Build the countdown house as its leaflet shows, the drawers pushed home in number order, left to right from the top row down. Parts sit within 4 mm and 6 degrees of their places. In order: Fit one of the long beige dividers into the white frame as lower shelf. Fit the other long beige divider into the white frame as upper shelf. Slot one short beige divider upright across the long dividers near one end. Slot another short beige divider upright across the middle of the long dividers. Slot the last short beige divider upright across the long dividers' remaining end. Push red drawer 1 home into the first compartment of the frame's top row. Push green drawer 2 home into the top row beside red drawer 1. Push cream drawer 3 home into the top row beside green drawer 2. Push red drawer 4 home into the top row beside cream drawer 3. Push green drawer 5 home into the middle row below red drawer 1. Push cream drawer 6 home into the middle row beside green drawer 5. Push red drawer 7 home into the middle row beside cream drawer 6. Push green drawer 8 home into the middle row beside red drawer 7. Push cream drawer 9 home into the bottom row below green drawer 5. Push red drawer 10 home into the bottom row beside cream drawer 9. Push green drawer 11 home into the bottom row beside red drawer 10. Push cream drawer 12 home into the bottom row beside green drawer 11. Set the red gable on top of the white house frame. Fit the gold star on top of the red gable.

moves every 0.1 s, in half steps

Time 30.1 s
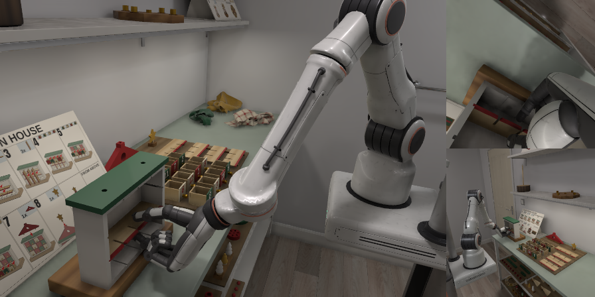C522 R462618410406507533503599485019t521537677i521593678m509563597r486557585l469557577e573499427

Rt500498500m499500503
Rm500500503r500500503l501500502
Rm500500503r500500503l500500502
R504498502m500500503r500500503l500500502
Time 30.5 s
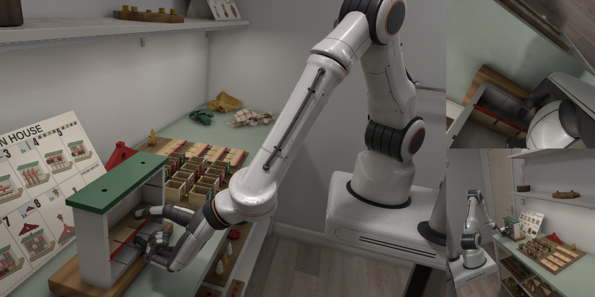C522 R462618410406507533503599485024t522535677i522598678m509563601r486557590l470556581e573499427

R514498497m500500503r500500503l500500503
R526498493m500500502
R540498494498504502500m500499502r500500502
R550498502494510502500m500499502l501499501
